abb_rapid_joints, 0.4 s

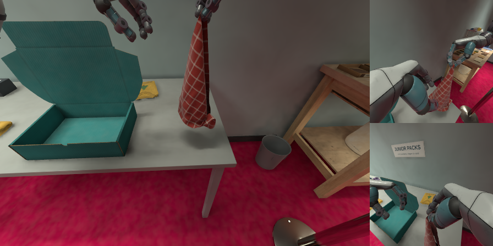R joints 147 57 -83 110 103 -62 62, 690 -97 453, -10 57 -82, 99 16 0, 0, tips 20 56 151, 32 68 154, 6 66 152. L joints 113 45 -42 108 100 -79 47, 669 71 422, -28 -54 -79, -88 47 -1, 39, tips 21 -28 153, 30 -88 154, 6 -88 154. Torso joints 333. Base. Head -5 42. Camera 248 -7 489, 74 -7 -67, -9 -100 0
T_ROB_R: MoveAbsJ [147.3,56.6,-83.0,110.1,102.8,-61.7,61.9], vmax, fine, tool0;
T_ROB_R: g_MoveTo 0.0;
T_ROB_R: Set_thumb [20.4,55.5,150.5];
T_ROB_R: Set_index [31.5,68.1,153.7];
T_ROB_R: Set_middle [5.8,66.2,152.4];
T_ROB_L: MoveAbsJ [112.7,45.4,-42.2,107.5,99.9,-79.2,46.7], vmax, fine, tool0;
T_ROB_L: g_MoveTo 39.5;
T_ROB_L: Set_thumb [21.2,-28.1,153.2];
T_ROB_L: Set_index [29.8,-87.7,154.5];
T_ROB_L: Set_middle [5.8,-88.2,154.2];
Set_torso [332.6];
Set_base [0.0,0.0,0.0];
Set_head [-5.1,42.1];

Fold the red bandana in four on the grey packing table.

T_ROB_R: Set_thumb [24.0,73.9,142.5];
T_ROB_R: Set_index [29.5,52.3,146.7];
T_ROB_R: Set_middle [6.2,61.4,150.3];
T_ROB_L: g_MoveTo 39.8;
T_ROB_L: Set_thumb [21.4,-27.7,153.2];
T_ROB_L: Set_index [29.8,-87.7,154.4];
T_ROB_L: Set_middle [5.9,-88.3,154.1];
Set_head [-5.2,41.9];
